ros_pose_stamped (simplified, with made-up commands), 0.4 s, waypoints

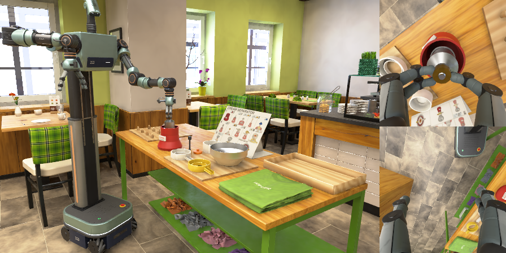R 393 -431 439, 0 0 -100, 0 100 0, 126, tips 0 -75 146, 12 74 147, -12 74 147. L 607 137 206, 0 0 -100, -50 86 0, 23, tips 0 20 130, 12 -21 131, -12 -19 130. Base. Camera 1737 -1405 562, -52 83 -21, 85 53 0
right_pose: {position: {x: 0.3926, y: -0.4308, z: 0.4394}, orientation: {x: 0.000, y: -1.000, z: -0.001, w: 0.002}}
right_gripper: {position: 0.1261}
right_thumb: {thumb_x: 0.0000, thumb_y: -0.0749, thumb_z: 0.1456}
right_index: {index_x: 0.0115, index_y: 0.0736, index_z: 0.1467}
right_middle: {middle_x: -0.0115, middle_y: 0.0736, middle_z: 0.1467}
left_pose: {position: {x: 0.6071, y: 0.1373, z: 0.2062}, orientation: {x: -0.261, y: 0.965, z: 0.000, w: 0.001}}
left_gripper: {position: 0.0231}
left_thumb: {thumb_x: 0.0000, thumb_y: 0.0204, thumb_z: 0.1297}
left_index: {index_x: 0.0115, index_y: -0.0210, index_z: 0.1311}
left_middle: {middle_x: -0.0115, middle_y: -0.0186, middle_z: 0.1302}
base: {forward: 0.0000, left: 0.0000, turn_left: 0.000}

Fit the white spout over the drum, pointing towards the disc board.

right_pose: {position: {x: 0.3926, y: -0.4309, z: 0.4394}, orientation: {x: 0.000, y: -1.000, z: 0.000, w: 0.001}}
left_pose: {position: {x: 0.6071, y: 0.1371, z: 0.2062}, orientation: {x: -0.302, y: 0.953, z: 0.000, w: 0.000}}
left_gripper: {position: 0.0234}
left_thumb: {thumb_x: 0.0000, thumb_y: 0.0214, thumb_z: 0.1297}
left_index: {index_x: 0.0115, index_y: -0.0220, index_z: 0.1311}
left_middle: {middle_x: -0.0115, middle_y: -0.0196, middle_z: 0.1302}
